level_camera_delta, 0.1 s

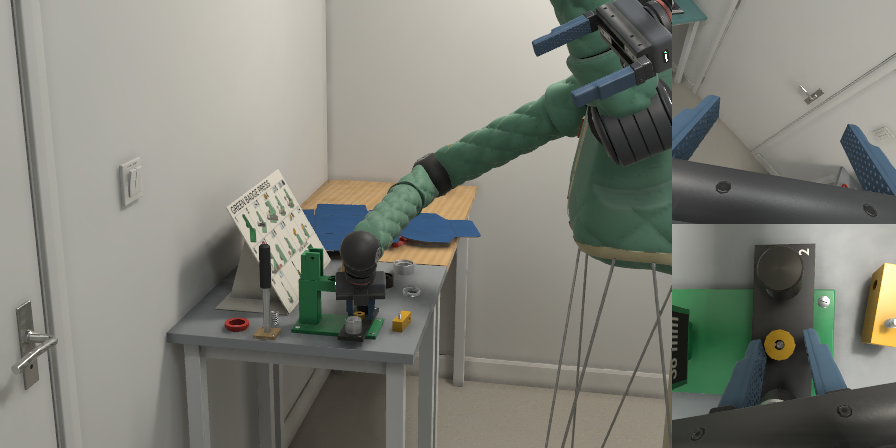R 49 800 2007, 1 89 46, 100 -1 0, 35. L 275 138 1142, -91 40 -4, -22 -41 89, 110. Base. Camera 842, 0 28 96, 100 1 0

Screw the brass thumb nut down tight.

R500500501499478500500 L499500500500500500500 B500500500
